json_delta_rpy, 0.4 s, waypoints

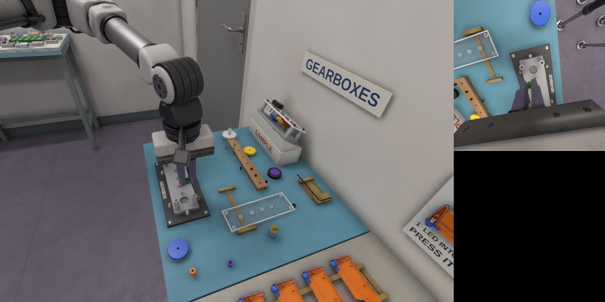R 527 -283 70, 0 -1 -100, -75 66 -1, 9. Base. Camera 241 -512 444, 70 33 -63, 47 -88 5

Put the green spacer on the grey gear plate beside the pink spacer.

{"arm": {"position": {"x": -4.7, "y": 13.6, "z": -27.8}, "rotation": {"roll": 0.2, "pitch": 0.3, "yaw": 0.0}, "grip": 0.07}}
